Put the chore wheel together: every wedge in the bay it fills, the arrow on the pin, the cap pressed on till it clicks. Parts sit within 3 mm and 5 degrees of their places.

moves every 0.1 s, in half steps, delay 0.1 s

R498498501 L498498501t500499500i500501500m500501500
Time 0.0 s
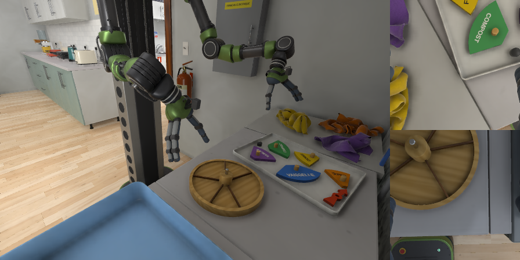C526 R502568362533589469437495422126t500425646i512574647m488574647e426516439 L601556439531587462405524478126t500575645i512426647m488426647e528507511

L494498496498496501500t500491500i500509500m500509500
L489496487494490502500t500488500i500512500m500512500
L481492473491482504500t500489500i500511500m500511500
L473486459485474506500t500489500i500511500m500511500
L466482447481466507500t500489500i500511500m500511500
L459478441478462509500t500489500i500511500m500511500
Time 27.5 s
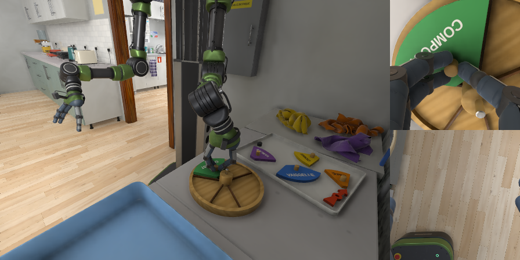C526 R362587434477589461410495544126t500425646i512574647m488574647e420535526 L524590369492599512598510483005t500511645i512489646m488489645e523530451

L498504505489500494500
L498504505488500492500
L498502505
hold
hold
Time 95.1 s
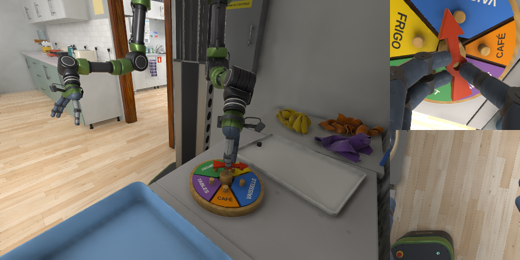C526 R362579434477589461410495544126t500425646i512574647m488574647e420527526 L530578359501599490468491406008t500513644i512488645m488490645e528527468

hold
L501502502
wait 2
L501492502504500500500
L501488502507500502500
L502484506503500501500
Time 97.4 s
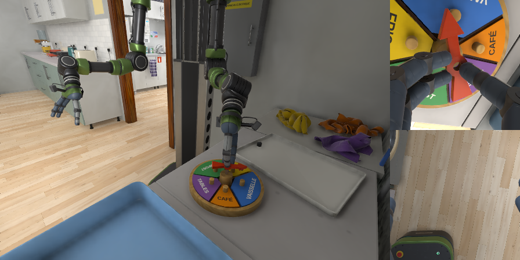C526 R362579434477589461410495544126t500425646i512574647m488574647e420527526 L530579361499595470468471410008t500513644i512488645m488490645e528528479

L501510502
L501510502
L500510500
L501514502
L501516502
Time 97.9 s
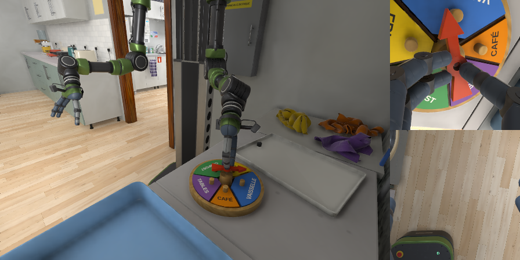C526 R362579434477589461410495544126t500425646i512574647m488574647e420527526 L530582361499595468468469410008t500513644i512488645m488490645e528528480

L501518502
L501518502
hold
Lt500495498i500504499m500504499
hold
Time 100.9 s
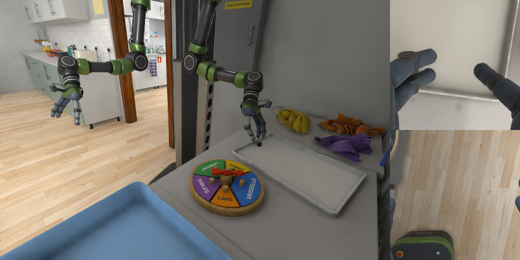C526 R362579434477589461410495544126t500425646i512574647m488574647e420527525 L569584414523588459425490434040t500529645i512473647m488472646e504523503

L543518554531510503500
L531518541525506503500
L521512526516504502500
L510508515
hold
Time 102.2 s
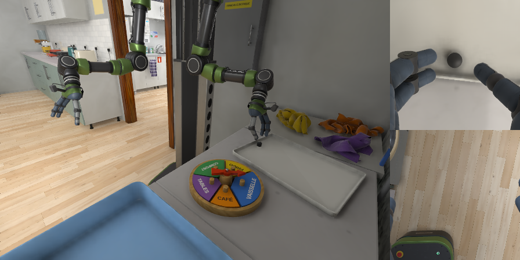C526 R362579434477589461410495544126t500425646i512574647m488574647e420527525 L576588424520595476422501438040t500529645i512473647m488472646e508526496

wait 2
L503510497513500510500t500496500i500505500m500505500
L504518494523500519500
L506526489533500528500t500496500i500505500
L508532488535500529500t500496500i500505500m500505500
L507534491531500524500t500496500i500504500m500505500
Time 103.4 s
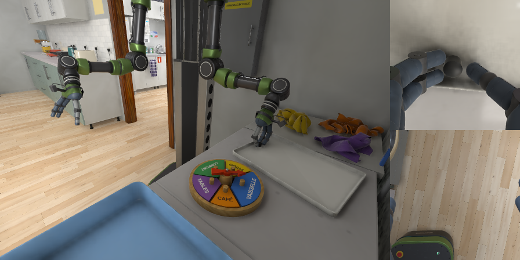C526 R362579434477589461410495544126t500425646i512574647m488574647e420527525 L577597422500600500422500438021t500520645i512483646m488481646e524528486

L501502502t500501501i500498500m500499501
hold
hold
hold
Lt500495500i500504500m500506500
hold
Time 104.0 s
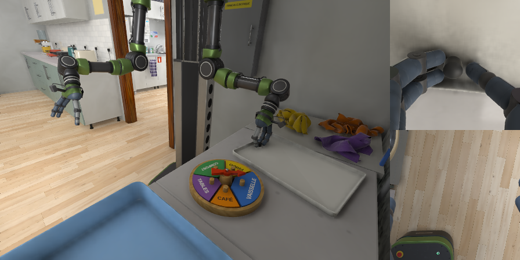C526 R362579434477589461410495544126t500425646i512574647m488574647e420527525 L577597422500600500422500438022t500520646i512481646m488481647e524528485

Lt500495500i500504500m500506500
Lt500495500i500504500m500506500
Lt500500499i500504500m500501499
Lt500498499i500501500m500502499
Lt500495498i500502499m500505498
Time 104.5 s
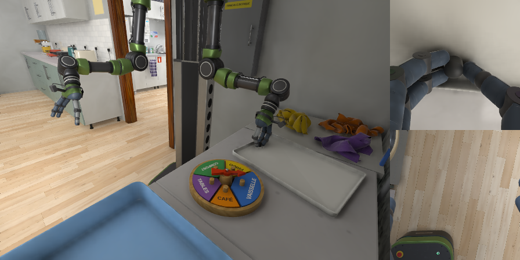C526 R362579434477589461410495544126t500425646i512574647m488574647e420527525 L577597422500600500422500438014t500517646i512486647m488486647e524528485

Lt500491497i500504498m500507498
Lt500490496i500506497m500508497
Li500506498
Lt500491497m500508497
hold
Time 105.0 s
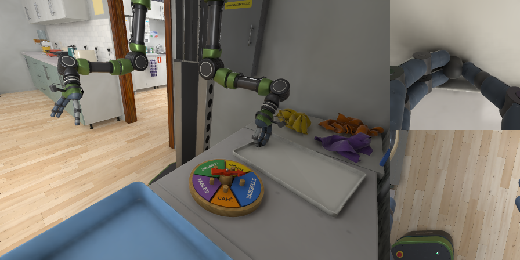C526 R362579434477589461410495544126t500425646i512574647m488574647e420527525 L577597422500600500422500438011t500515645i512486646m488486647e524528485

hold
hold
L501484502
L498470501497500499500
L491462493489498494500
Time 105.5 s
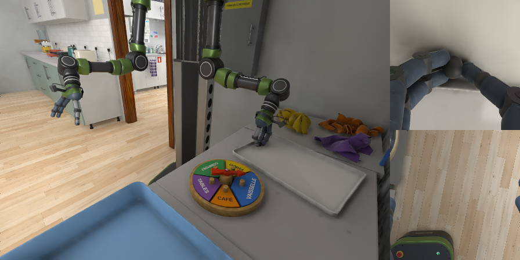C526 R362579434477589461410495544126t500425646i512574647m488574647e420527525 L577596422500600500422500438011t500514645i512486646m488486647e524528485

L483462485480494487500
L473468474469490482500
L467470466462488481500
L460474458456486481500
L454476449453486484500
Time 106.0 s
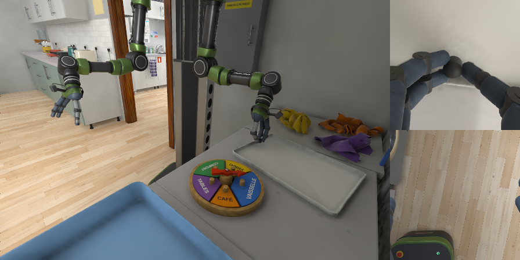C526 R362579434477589461410495544126t500425646i512574647m488574647e420527525 L574590418508599487424498435011t500514645i512486646m488486647e517527492

L449478441452484489500
L443476432453482495500
L434474421457478504500
L427472408460476514500
L420472396468474523500
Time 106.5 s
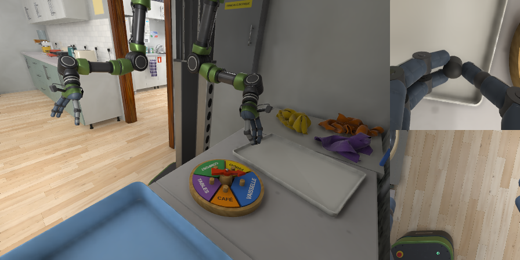C526 R362579434477589461410495544126t500425646i512574647m488574647e420527525 L563585403519589457432480429011t500514645i512486646m488486647e509524503

L416472391478474530500
L414472386492474533500
L414472386503474535500
L418472391517476532500
L425476398526478528500
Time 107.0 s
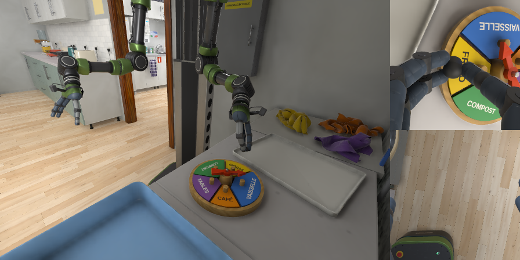C526 R362579434477589461410495544126t500425646i512574647m488574647e420527525 L547580381510587452452463421011t500514645i512486646m488486647e519526504

L435478412535478523500
L444482423542480518500
L451488436545482515500
L459492445546484512500t500492497i500507497
L467496455544486508500
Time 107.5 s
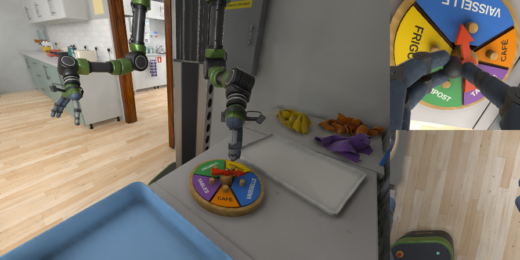C526 R362579434477589461410495544126t500425646i512574647m488574647e420527525 L534577365502597476468479408011t500514645i512486646m488486647e527528483

L474502463538488504500
L481510473529492503500
L487518484520494501500
L493516494
L497512499504498500500
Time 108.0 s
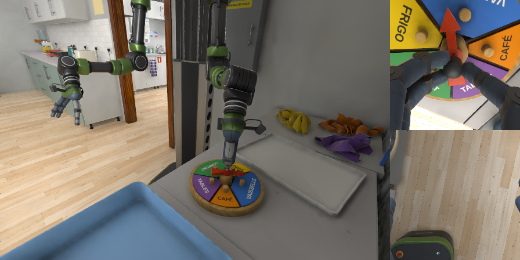C526 R362579434477589461410495544126t500425646i512574647m488574647e420527526 L530579359500600499475499403011t500515645i512486646m488486647e529526464

hold
hold
hold
hold
L500502500506500498500
L500504500509500496500
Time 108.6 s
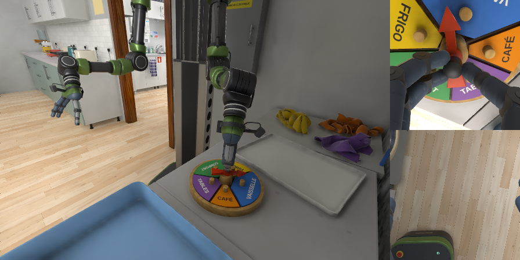C526 R362579434477589461410495544126t500425646i512574647m488574647e420527526 L529580359500600500475500403011t500515645i512486646m488486647e529526462

L500508500
L500510500
L503510501502500499500
L503508501
L501508502
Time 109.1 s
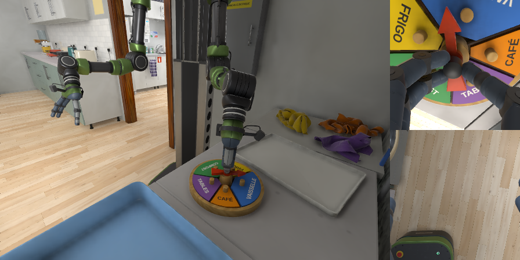C526 R362579434477589461410495544126t500425646i512574647m488574647e420527526 L530582358502600504475505403011t500515645i512486646m488486647e529525460

L501510502
hold
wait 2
Lt500490496i500509497m500511496
Lt500481491i500516493m500518492
L501502502t500473485i500523489m500524488
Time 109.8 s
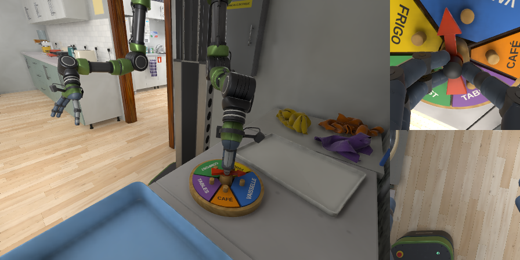C526 R362579434477589461410495544126t500425646i512574647m488574647e420527526 L530583358502600504475505403011t500514645i512486646m488487647e529525460

L501504502t500473485m500524488
L501506502
L501510502t500474486
L501514502
L501518504
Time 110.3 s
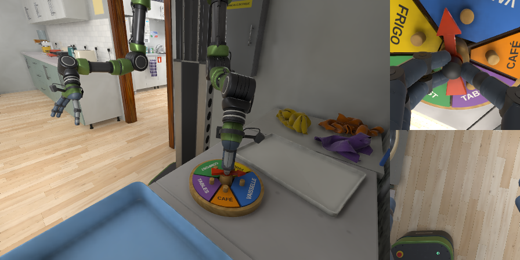C526 R362579435477589461410495544126t500425646i512574647m488574647e420527526 L530584358502600504475505403009t500513644i512487646m488487646e529525459

L501522504
L501524504
L501528504t500473485i500521490m500523489
L501530504
hold
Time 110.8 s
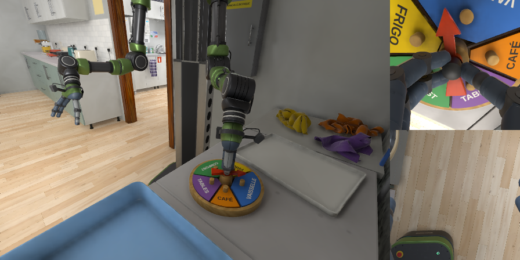C526 R362579435477589461410496544126t500425646i512574647m488574647e420527525 L530584358502600504475504403008t500512644i512487645m488487646e529525459

hold
L502530506
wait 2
L502520506
L501510504
L501504504
L500498504
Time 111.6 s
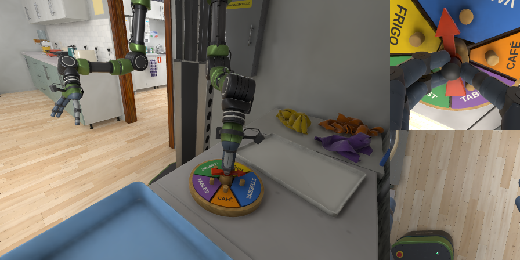C526 R362579435477589461410496544126t500425646i512574647m488574647e420527525 L530584358502600504475504403008t500512643i512486645m488487645e529525459

L500496504
hold
L501498504
L501498504
hold
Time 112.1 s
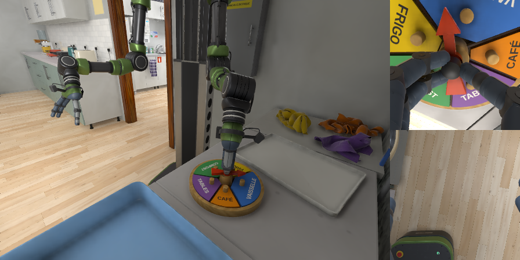C526 R362579434477589461410495544126t500425646i512574647m488574647e420527526 L529584358502600505475505403009t500512643i512486645m488487646e529526459

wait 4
L501498504
hold
hold
Lt500480490i500517493m500519492
Lt500493497i500506498m500507498
Lt500501500i500499500m500499500
Lt500502500i500498500m500498500
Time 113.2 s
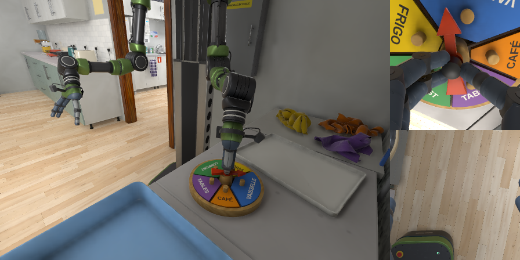C526 R362579434477589461410495544126t500425646i512574647m488574647e420527526 L530583358502600504475505403010t500513644i512486646m488486647e529526460

L501500502t500502500i500497500m500497500
Lt500502500i500497500m500497500
hold
Li500499500
hold
Lt500501500m500498500
L501496502t500503501i500499500
L501488502t500503501i500498501
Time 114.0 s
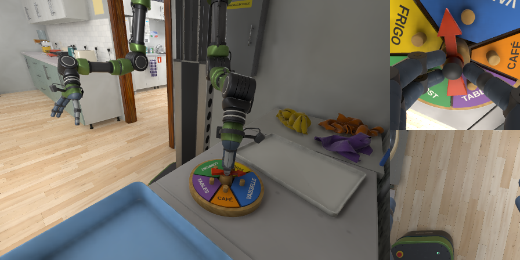C526 R362579434477589461410495544126t500425646i512574647m488574647e420527526 L530584359502600504475505403019t500517644i512482646m488482647e529525460

L501480502t500503501m500499500
L501474502494500502500
L499474503491500504500
L499480503
hold
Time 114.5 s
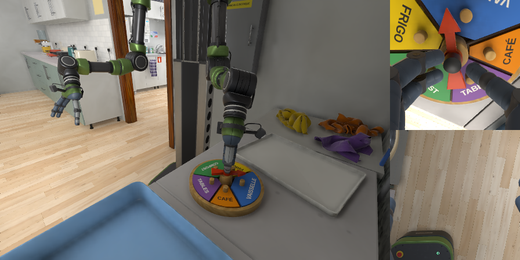C526 R362579434477589461410495544126t500425646i512574647m488574647e420527526 L530580358501600502475502403023t500521645i512480647m488480647e529526461

hold
hold
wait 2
Lt500497500i500505500m500504500
Lt500496501m500505500
L501500504i500506500m500505500
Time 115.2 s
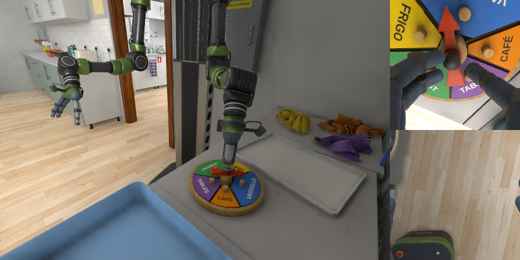C526 R362579434477589461410495544126t500425646i512574647m488574647e420527526 L530579358500600500475500403020t500519645i512482647m488482647e529526462

Lt500495500i500506500m500505500
Lt500494500i500506500m500505500
Lt500494500i500506500m500505500
L501498502t500495500i500506500m500505500
Lt500494500i500506500m500506500
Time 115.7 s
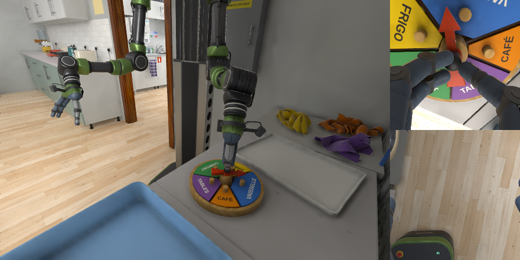C526 R362579434477589461410495544126t500425646i512574647m488574647e420527526 L530579359500600500475500403006t500512646i512490647m488488647e529526462

Lt500494500m500506500
Lt500496498i500504498m500503499
Lt500486493i500514494m500512495
L500502500t500477486i500520490m500520490
Lt500472481i500525486m500524486
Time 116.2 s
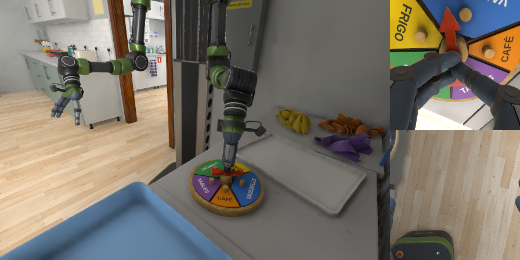C526 R362579434477589461410495544126t500425646i512574647m488574647e420527526 L530579359500600500475500403000t500503644i512497646m488496646e529526462

L501502502t500476484i500521488m500520489
L501504504t500482489i500516491m500515492
L501504504t500484490i500514492
L501508504m500514492
L501512502i500515491
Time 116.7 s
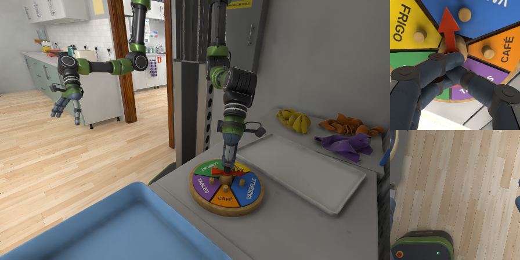C526 R362579435477589461410495544126t500425646i512574647m488574647e420527526 L530580358500600500475500403000t500499642i512501645m488499645e529526462

L501516502t500482489m500515491
L501520502t500486492i500513493m500512493
L501526504t500491495i500509495m500508496
L501528504t500498498i500504498m500504498
L502532506t500489493i500512493m500512494
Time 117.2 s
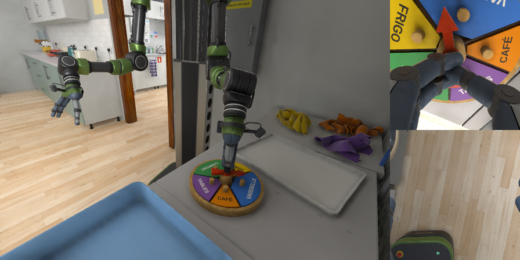C526 R362579435477589461410496544126t500425646i512574647m488574647e420527526 L530580358500600499475499403000t500498641i512500645m488499644e529526461

L502532506t500480486i500520488m500519489
L502532506
Lt500480487m500519489
Lt500482489
Lt500483490
